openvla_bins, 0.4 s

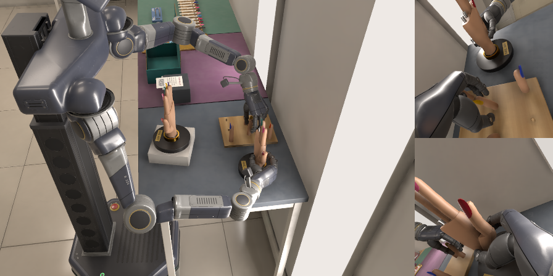R 182 65 1337, -14 -58 80, 99 -11 10, 28, tips 15 26 124, 24 69 126, 6 69 125, -10 43 56, -22 41 51. L 168 -48 1492, -6 73 68, -48 -62 62, 36, tips 15 -21 125, 24 -72 126, 6 -73 125, -10 -40 66, -22 -39 60. Base. Camera 1046, 0 -73 -69

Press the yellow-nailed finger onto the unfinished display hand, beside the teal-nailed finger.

128 128 128 128 128 128 35 128 128 128 128 128 128 128 128 128 128 128 128 128 128 128 126 128 127 128 128 128 95 128 128 128 128 128 128 128 128 128 128 128 128 128 128 128 128 128 128
